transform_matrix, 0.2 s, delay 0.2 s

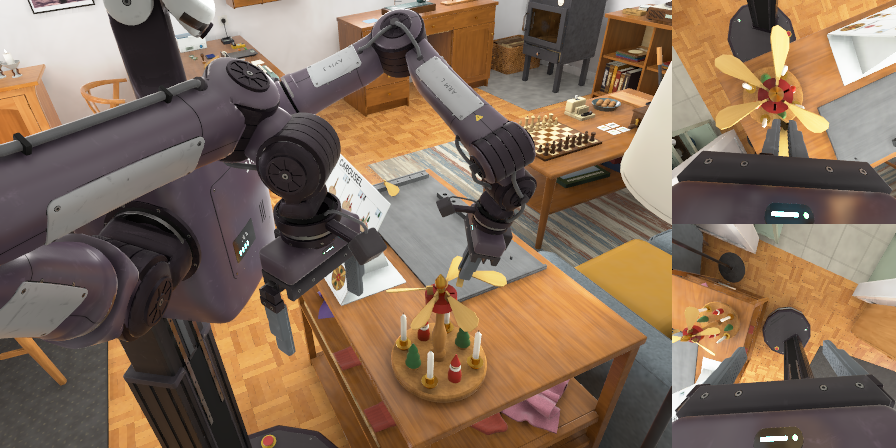R 292 -165 1242, 0 0 -100, -50 -87 0, 110. L 472 168 1041, -26 6 -96, -10 99 9, 11. Base. Camera 431 -549 1651, -23 79 -57, 97 21 -9
right matrix: 0.867 -0.498 -0.002 0.292 -0.498 -0.867 -0.002 -0.165 -0.001 0.003 -1.000 1.242; gripper: 0.110
left matrix: -0.959 -0.105 -0.262 0.472 -0.124 0.990 0.059 0.168 0.253 0.089 -0.963 1.041; gripper: 0.011
base: 0.000 0.000 0.000

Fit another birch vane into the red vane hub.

right matrix: 0.867 -0.498 -0.001 0.292 -0.498 -0.867 -0.003 -0.165 0.001 0.003 -1.000 1.242
left matrix: -0.962 -0.103 -0.255 0.468 -0.126 0.989 0.077 0.166 0.244 0.107 -0.964 1.040; gripper: 0.009
